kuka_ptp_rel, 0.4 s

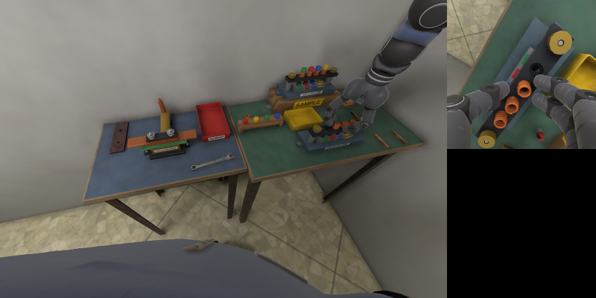R joints 125 47 -124 119 -71 16 99, 674 -282 108, 2 2 -100, 52 85 3, 34, tips 0 -29 177, 15 27 178, -15 27 179. Torso joints 548. Base. Camera 127 14 555, 57 16 -80, 27 -96 -1

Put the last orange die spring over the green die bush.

PTP_REL {A1 1.35, A2 -3.35, A3 1.80, A4 -0.74, A5 -0.69, A6 3.03, A7 0.28}
GRIP(34.0)
